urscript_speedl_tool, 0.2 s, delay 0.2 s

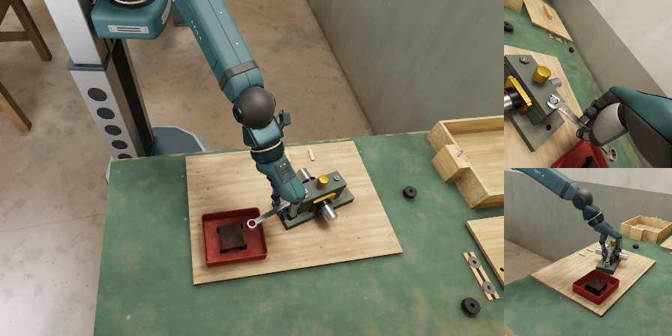R 106 611 325, -3 100 -6, 61 -3 -79, 8, tips 14 33 124, 21 56 125, 3 55 125. Base. Camera 725, 5 82 57, 100 -7 0

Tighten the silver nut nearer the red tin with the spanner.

speedl(in_tool([0.001, -0.001, 0.002, 0.00, 0.00, 0.00]), a=5)
rq_move(255)
set_thumb([0.000, 0.000, 0.000])
set_index([0.000, 0.000, 0.000])
set_middle([0.000, 0.000, 0.000])
set_base([0.000, 0.000, 0.00])
